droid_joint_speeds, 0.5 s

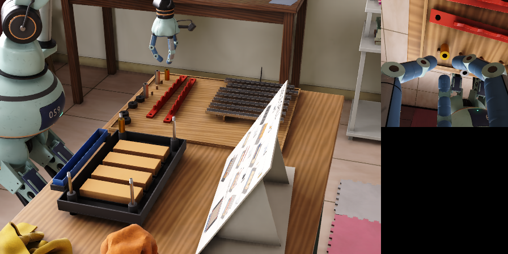R joints -37 21 112 -10 40 150, 337 272 870, 0 0 -100, -27 -96 0, 24, tips 0 -20 146, 17 10 146, -18 10 146. Torso joints 211. Base. Camera 1011 -1388 1585, -29 82 -48, 94 33 -1

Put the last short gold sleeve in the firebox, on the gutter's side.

[0.01, 0.13, 0.03, -0.03, -0.16, 0.03, 0.94, 0.000, 0.015, -0.006, -0.019, -0.012, -0.008, 0.018, -0.010, -0.008, 0.000, 0.000, 0.000, 0.000]
